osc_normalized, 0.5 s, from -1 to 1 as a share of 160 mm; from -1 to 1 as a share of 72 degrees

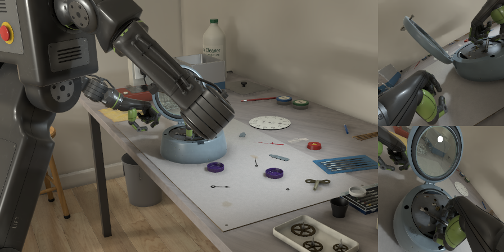R 410 -171 58, 3 4 -100, 97 24 4, 10, tips 18 30 106, 17 64 108, 6 44 74, -10 40 66, -21 39 59. L 449 52 26, 16 -33 -93, -83 46 -31, 3, tips 17 -34 107, 18 -60 107, 6 -43 74, -10 -40 66, -21 -39 59. Base. Camera -620 -997 554, 73 60 -33, 62 -78 -4

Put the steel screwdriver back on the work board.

[0.000, 0.000, -0.022, 0.000, 0.000, 0.000, 0.80, 0.000, 0.000, 0.000, 0.000, 0.000, 0.000, 0.000, 0.000, 0.000, 0.000, 0.000, 0.000, 0.000, 0.000, 0.000, 0.000, 0.000, 0.000, 0.000, 0.000, 0.000, 0.94, 0.000, 0.000, 0.000, 0.000, 0.000, 0.000, 0.000, 0.000, 0.000, 0.000, 0.000, 0.000, 0.000, 0.000, 0.000, 0.000, 0.000, 0.000]
